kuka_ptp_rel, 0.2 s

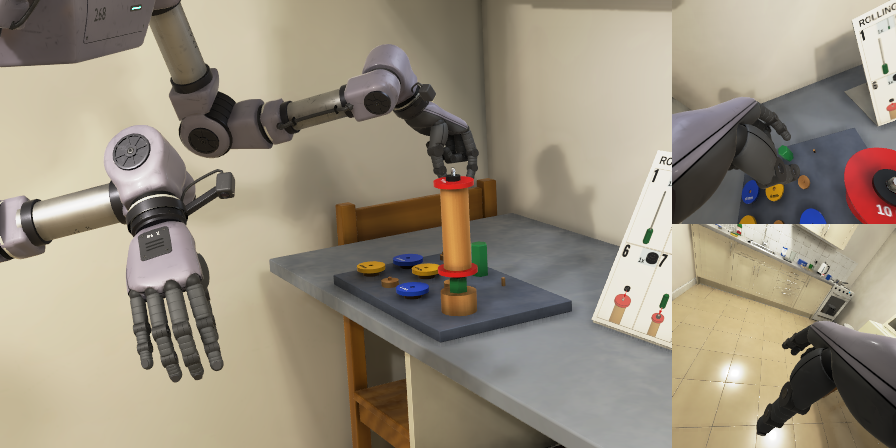R joints -27 7 129 -32 -81 81, 307 -393 229, 24 -2 -97, 28 -96 9, 96, tips 15 -12 123, 26 105 124, 5 106 125, -16 106 122, -40 102 103. L joints -1 27 107 2 -77 63, 473 457 229, 13 -13 -98, -63 -78 1, 22, tips 15 -21 124, 23 -73 126, 5 -44 74, -11 -40 66, -27 -37 59. Torso joints 790. Base. Camera 702 -1441 623, -22 95 -24, 97 21 -7

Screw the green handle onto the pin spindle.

L: PTP_REL {A1 -0.19, A2 3.08, A3 -6.22, A4 4.98, A5 8.61, A6 -7.91}
L: GRIP(22.5)
